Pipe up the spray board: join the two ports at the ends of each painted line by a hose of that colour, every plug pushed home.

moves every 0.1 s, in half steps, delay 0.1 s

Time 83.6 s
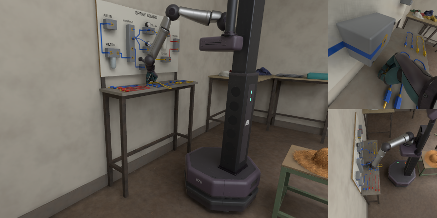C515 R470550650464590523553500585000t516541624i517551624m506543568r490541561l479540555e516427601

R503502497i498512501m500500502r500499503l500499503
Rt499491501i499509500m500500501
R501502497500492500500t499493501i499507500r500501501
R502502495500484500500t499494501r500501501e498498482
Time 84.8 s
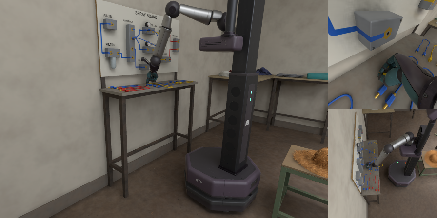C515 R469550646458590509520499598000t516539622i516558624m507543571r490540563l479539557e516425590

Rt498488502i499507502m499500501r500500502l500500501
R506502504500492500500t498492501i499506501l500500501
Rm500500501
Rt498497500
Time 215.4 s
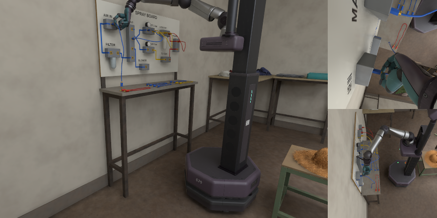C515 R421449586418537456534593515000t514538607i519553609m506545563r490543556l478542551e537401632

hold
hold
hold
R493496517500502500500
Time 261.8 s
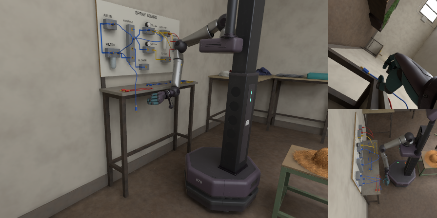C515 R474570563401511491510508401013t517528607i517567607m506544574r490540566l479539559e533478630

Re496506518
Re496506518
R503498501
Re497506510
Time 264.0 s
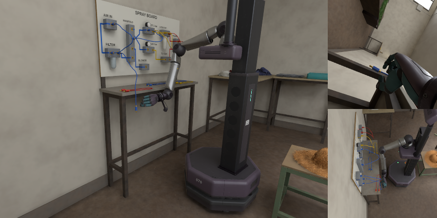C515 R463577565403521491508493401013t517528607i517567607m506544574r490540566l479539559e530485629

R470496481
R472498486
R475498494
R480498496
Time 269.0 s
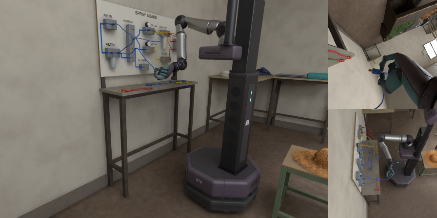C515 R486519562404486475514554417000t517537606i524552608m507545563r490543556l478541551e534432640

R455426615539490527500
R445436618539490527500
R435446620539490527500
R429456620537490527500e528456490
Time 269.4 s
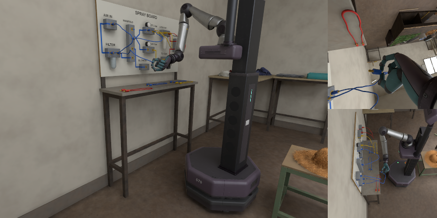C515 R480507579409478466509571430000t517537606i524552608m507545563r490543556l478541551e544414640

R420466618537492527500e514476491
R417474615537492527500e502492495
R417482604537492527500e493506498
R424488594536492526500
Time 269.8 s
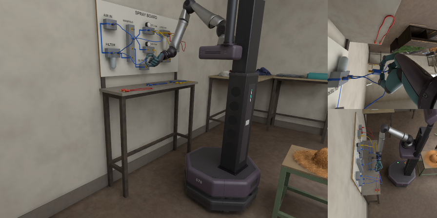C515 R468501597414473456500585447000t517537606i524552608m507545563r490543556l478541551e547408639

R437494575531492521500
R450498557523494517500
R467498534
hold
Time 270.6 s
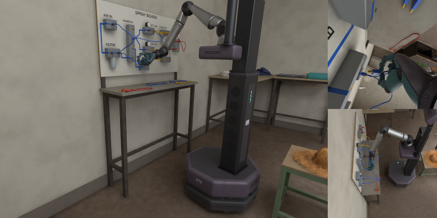C515 R455500612421470446489593464000t517537606i524552608m507545563r490543556l478541551e545412640

R490502497499500498500
R482508496499498496500
R472512493497496497500
R470514493497494497500
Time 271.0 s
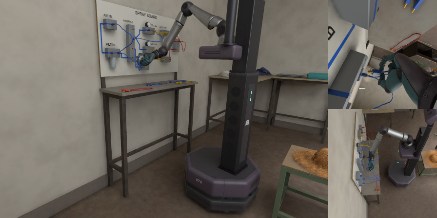C515 R453500611421471446490593464000t517537606i524552608m507545563r490543556l478541551e544413639

R474510498
R480504505
R486500507
R491498510
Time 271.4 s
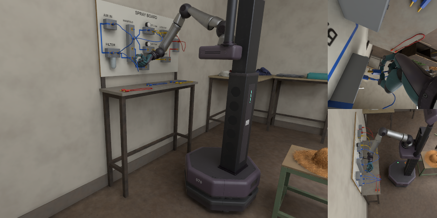C515 R449502611422471444492593463000t517537606i524552608m507545563r490543556l478541551e541416639

R492496509
R497496510
R501496508
R507496508
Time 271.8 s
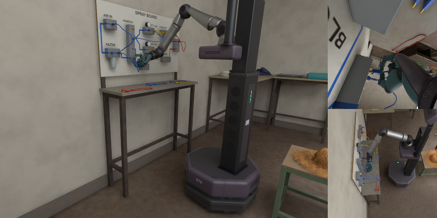C515 R447502612422471444492592463000t517537606i524552608m507545563r490543556l478541551e540417639

R510494511
R512492515
R510492516
R508492516
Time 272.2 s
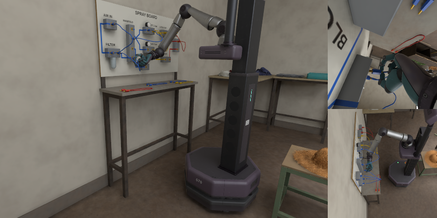C515 R448502613422471444492592463000t516537606i524552608m507545563r490543556l478541551e541417639

hold
R504494511
hold
hold
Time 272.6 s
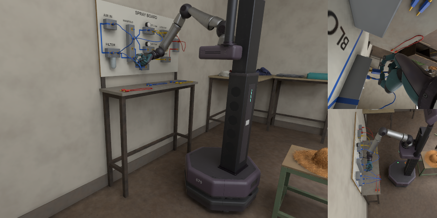C515 R449501614422471444493592462000t517537606i524552608m507545563r490543556l478541551e542416640

hold
hold
R498494507500504500500
R498492511499514498500t503514492i498487492r500500501
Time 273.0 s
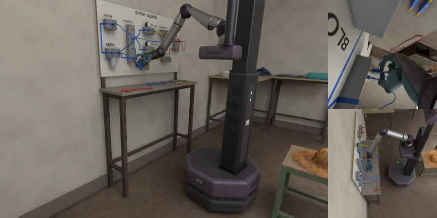C515 R449501615422471444493592462000t517537606i524552608m507545563r490543556l478541551e542416640

R495488516497526497500t504520487i499483487
R495486521497524497500t504520487i500481486
R494486525r500501499
R492488526499508498500i504480486
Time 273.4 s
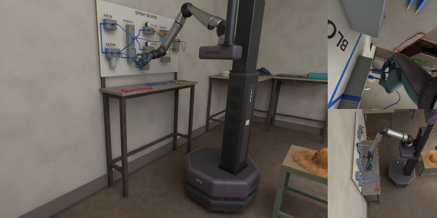C515 R449500616417472453490592462000t515538605i519553608m507545563r490543557l478541551e543414640

R492490526
R489492529
R485492530
R485494530
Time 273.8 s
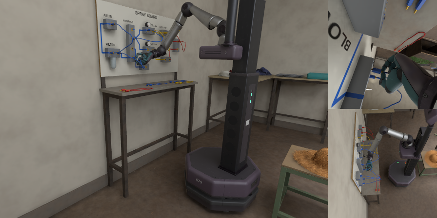C515 R449500617416472454491592461000t515538605i519553608m507545563r490543556l478541551e544414640

hold
hold
hold
R491498516e496498493
R496502506
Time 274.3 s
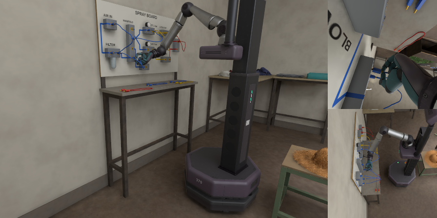C515 R448499617416472454491592461000t515539605i519553608m507545563r490543556l478541551e544414640

R497502503
R497502503
R495498510
R493496515
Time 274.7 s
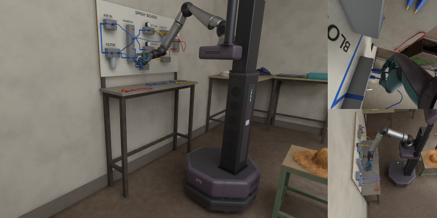C515 R448500617415472455490592461000t515539605i519553608m507545563r490543556l478541551e543413640

R489494523
R486494528
R485494530
R486494532
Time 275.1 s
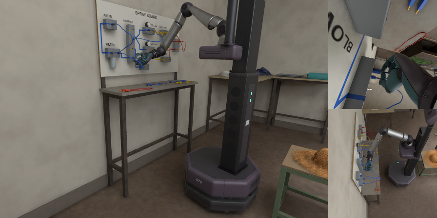C515 R448500618416472454491592461000t515539605i519553608m507545563r490543556l478541551e543414639

R486494532
hold
R485494530
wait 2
R493496515503502501500
R499498503500500500500t505513492i503486490m500500502r500499502l500500501
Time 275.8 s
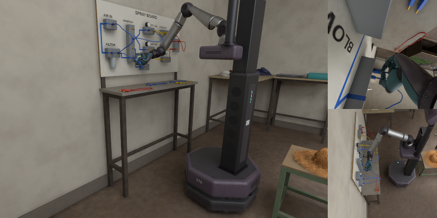C515 R447500618416472454491592461000t515539605i519553608m507545563r490543556l478541551e543415640

R502498499t504501499i501500497m500500504r500499504l500499503
Rt503492502i499510500m500499509r500496507l500499505
R504498505t502490503i498511500m500500506r500498507l500499504
R506500506t503490503i498510500m499500506r500499505
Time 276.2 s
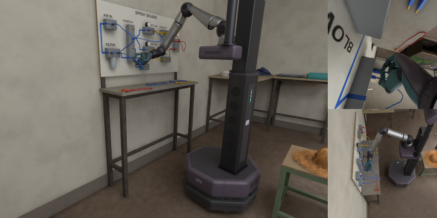C515 R447500618415472454491591461000t516537605i519557607m507544568r490541560l478540554e543414640

R512500511t503491501i499504500m499499504r500501503l500500502
R520504510t501499499m500499503r500500502
R532506512i500499500
R541508514l501500501
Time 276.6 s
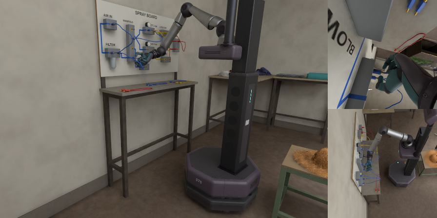C515 R448500619416472454491592461013t518527607i517566608m506543574r490540566l478540557e544414640

R539508508500504494500t499501500l501499502
R532506502502510487500
R527504493503518478500
R525502487505522471500
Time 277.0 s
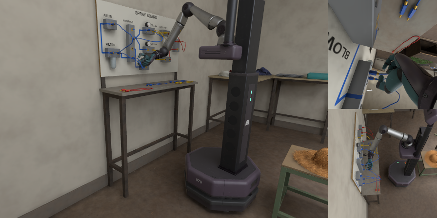C515 R453502621415474455492592461010t518529606i518565607m506543574r490540566l479540559e546412641

R530504483506524468500
R533506485508522468500
R537508483510518467500
R537508485510514469500
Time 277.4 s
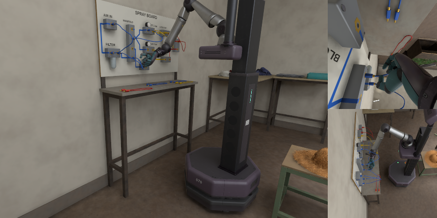C515 R457504619407490466503593464010t517529607i518565607m506543574r490540566l479539559e548404636

R536510488511510471500e504456450
R537510490512506473500
R537512491512502475500
R537512491512498475500
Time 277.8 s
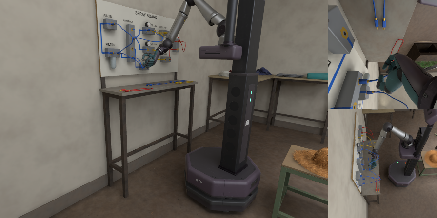C515 R463506617404507472516594469010t517529607i518565607m506543574r490540566l479539559e549397628

R536512494515496476500
R537512498516492478500
R537514498517488482500
R536514500516486484500
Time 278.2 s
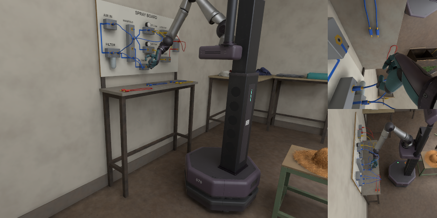C515 R468509616407522471529593477010t517529607i518565607m506543574r490540566l479539559e549393622

R526508502511490488500
R517504500506494494500
hold
hold
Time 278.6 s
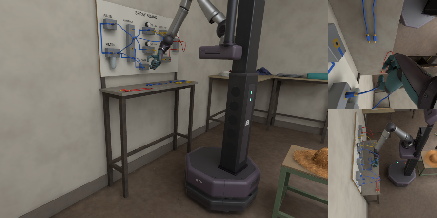C515 R472511616410531468537592485010t517529607i518565607m506543574r490540566l479539559e549391618

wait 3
R503500501502498499500
R505504502506496498500
R511514507512490498500
R518526515520482497500e492510507
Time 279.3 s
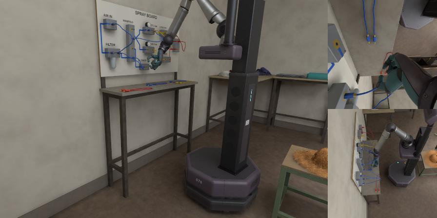C515 R473511616411532467538592487010t517529607i518565607m506543574r490540566l479539559e549391618

R525540523532472495500e490514514
R531552534542462494500e488520519
R533560541551452493500e483524518
R537564551559442494500e482528521
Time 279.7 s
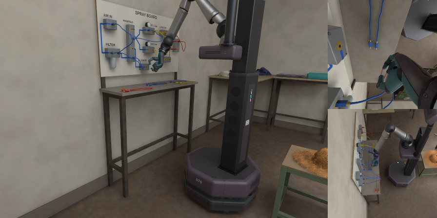C515 R476517619417539461540591505010t517529607i518565607m506543574r490540566l479539559e547393620

R535568558566434494500e480532522
R530566564571426497500e481534524
R522564564574418500500e479538524
R514558565575412502500e479540524
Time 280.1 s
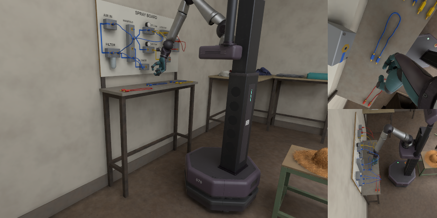C515 R482529627433556451534581547010t517529607i518565607m506543574r490540566l479539559e545397624

R503552558574408506500
R492544549571406509500
R483538537568406513500
R477532527564406514500
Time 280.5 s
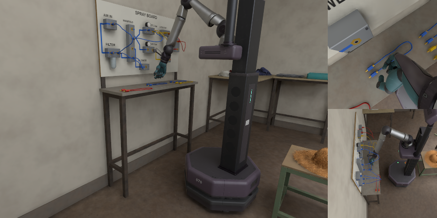C515 R484538637456575450499555584010t517529607i518565607m506543574r490540566l479539559e542404628

R475526515558410516500e484542522
R473522503551416519500e486538522
R475516494544424519500
R476512487536434519500
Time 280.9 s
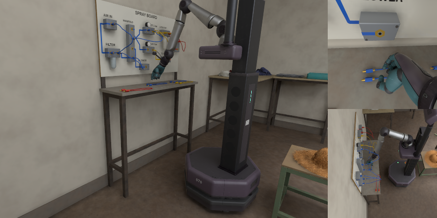C515 R480544640472587460453524585010t517529607i518565607m506543574r490540566l479539559e540410632

R482510483529444517500
R488508483522456514500
R493504486516468509500
hold
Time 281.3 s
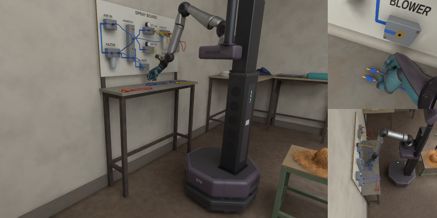C515 R477546639476591467426505567010t517529607i518565607m506543574r490540566l479539559e539415635

hold
R501500497501496502500
hold
hold
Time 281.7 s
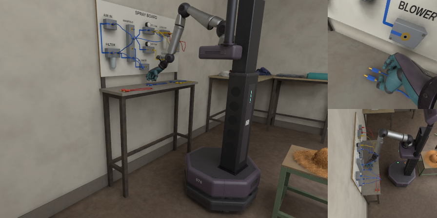C515 R476546638477592469420501561010t517529607i518565607m506543574r490540566l479539559e538416635

hold
hold
R492508507
R481518513503500501500
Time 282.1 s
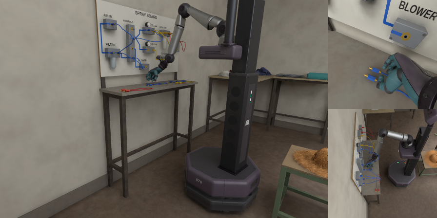C515 R476546637477592469420500560010t517529607i518565607m506543574r490540566l479539559e539416636

R472528518
R472530516
R482524510
R494516502
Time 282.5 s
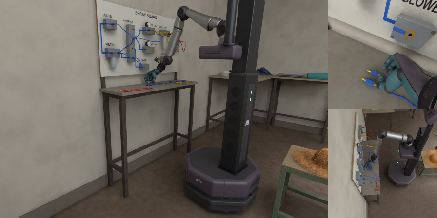C515 R472551640477592469420500560010t517529607i518565607m506543574r490540566l479539559e537420637

R507510496
R512508492
R514508491
R514508491
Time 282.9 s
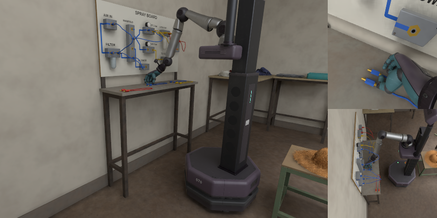C515 R472552640476592470420499560010t517529607i518565607m506543574r490540566l479539559e536423637

R512506492
R511506494
R507508496
R504508499
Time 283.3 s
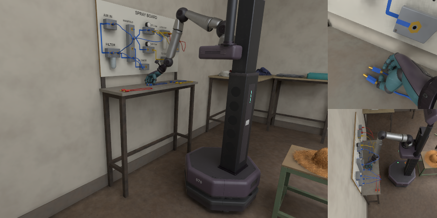C515 R474554638476592470420499560009t517530606i518565607m506543574r490540566l479539559e535423636

R502508499
hold
R502506499
hold
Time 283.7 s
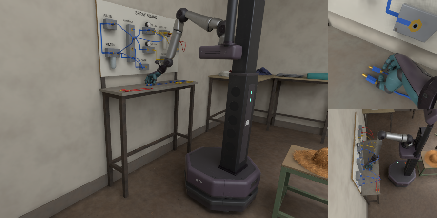C515 R474554639477592469420500560009t518530606i518565607m506543574r490540566l479539559e535424637

hold
Rt499504500i500495500
hold
hold
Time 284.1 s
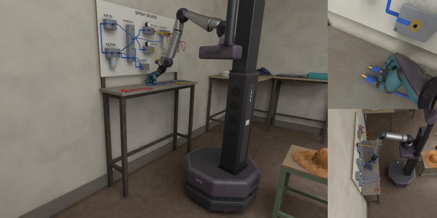C515 R474554639477592469420500560008t518530606i518563607m506543574r490540566l479539559e535424637

Ri500495500
Rt499503500
Rt499498500i500496500
Ri500496500
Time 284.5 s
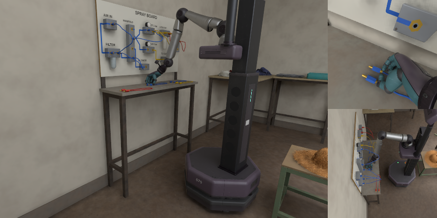C515 R474554638477592469420500560003t518532606i518557607m507543574r490540566l479539559e535424637

Ri500496501
Ri500496501
Ri500496500
Ri501495499
